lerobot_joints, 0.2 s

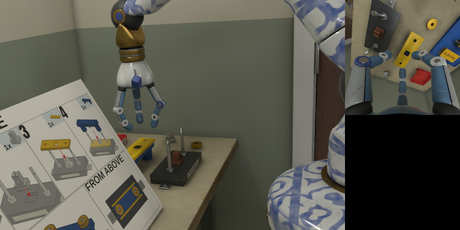R joints 28 35 20 87 -13 61 -2, 551 -133 121, -2 0 -100, 100 -6 -2, 48, tips 0 -34 147, 27 16 147, -27 16 147. Torso joints 505. Base. Camera 153 714 408, 33 -90 -29, -94 -33 -7
{"j1.pos": 28.3, "j2.pos": 35.0, "j3.pos": 19.5, "j4.pos": 86.9, "j5.pos": -13.2, "j6.pos": 61.5, "j7.pos": -2.3, "grip.pos": 34, "thumb_x.pos": 0.0, "thumb_y.pos": -34.4, "thumb_z.pos": 146.7, "index_x.pos": 26.7, "index_y.pos": 15.8, "index_z.pos": 146.9, "middle_x.pos": -26.6, "middle_y.pos": 15.7, "middle_z.pos": 146.8, "t1.pos": 504.8, "forward.pos": 0.0, "left.pos": 0.0, "turn_left.pos": 0.0}

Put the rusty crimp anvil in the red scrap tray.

{"j1.pos": 28.6, "j2.pos": 29.8, "j3.pos": 18.2, "j4.pos": 94.5, "j5.pos": -11.7, "j6.pos": 54.8, "j7.pos": 4.8, "grip.pos": 26, "thumb_x.pos": 0.0, "thumb_y.pos": -26.9, "thumb_z.pos": 146.7, "index_x.pos": 23.0, "index_y.pos": 13.6, "index_z.pos": 147.0, "middle_x.pos": -22.9, "middle_y.pos": 13.6, "middle_z.pos": 146.9, "t1.pos": 504.7, "forward.pos": 0.2, "left.pos": 0.0, "turn_left.pos": 0.0}
